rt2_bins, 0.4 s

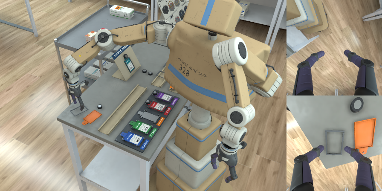R 419 -552 44, 0 0 -100, 8 100 0, 56, tips 0 -37 146, 0 36 146. L 324 332 226, 0 0 -100, 22 98 0, 53, tips 0 35 146, 0 -35 147. Base. Camera 990 603 1204, -51 -55 -66, -73 69 0

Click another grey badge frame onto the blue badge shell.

0 129 128 111 127 129 130 142 128 128 128 128 128 128 128 128 128 128 128 128 147 128 128 128 128 128 128 128 128 128
